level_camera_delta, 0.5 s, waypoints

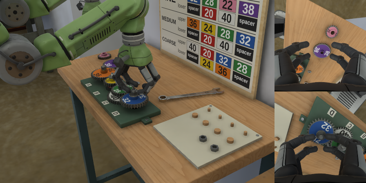R -27 405 764, 0 100 0, -87 0 49, 23, tips 18 -19 131, 18 20 131, -18 15 129, -18 -15 129. L -185 361 1155, 0 100 0, 65 0 76, 55, tips 18 35 135, 18 -36 135, -18 -35 135, -18 35 135. Base. Camera 466, -3 47 88, 100 7 0

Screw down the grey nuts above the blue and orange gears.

R489500502500424500499i500499500m500503502r500496501 L500500500500500500501t500500500i500500501m500500500r500500500 B500500500
